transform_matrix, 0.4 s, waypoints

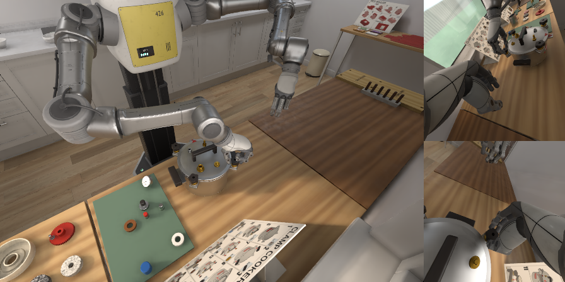R 659 7 158, -1 -1 -100, 41 91 -2, 25, tips 15 30 134, 27 71 135, 7 71 135, -11 44 66. L 603 272 231, 0 0 -100, -57 82 0, 32, tips 15 -27 135, 26 -74 136, 7 -75 136, -11 -43 71. Base. Camera 956 -342 703, -55 44 -71, 61 79 2
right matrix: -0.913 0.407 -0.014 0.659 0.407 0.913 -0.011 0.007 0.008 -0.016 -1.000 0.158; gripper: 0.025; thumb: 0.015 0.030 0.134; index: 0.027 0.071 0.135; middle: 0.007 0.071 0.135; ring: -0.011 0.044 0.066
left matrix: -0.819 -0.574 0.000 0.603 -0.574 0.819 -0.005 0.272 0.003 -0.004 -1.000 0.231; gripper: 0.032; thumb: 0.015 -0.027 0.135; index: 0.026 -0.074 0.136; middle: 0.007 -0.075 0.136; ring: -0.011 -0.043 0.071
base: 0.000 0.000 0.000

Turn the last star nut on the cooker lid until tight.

right matrix: -0.229 0.973 -0.001 0.659 0.973 0.229 0.003 0.008 0.003 0.000 -1.000 0.159; gripper: 0.010; thumb: 0.017 0.055 0.125; index: 0.024 0.057 0.131; middle: 0.006 0.058 0.129; ring: -0.011 0.045 0.063
left matrix: -0.819 -0.574 -0.001 0.603 -0.574 0.819 -0.003 0.271 0.002 -0.003 -1.000 0.232; thumb: 0.014 -0.027 0.134; middle: 0.007 -0.075 0.135
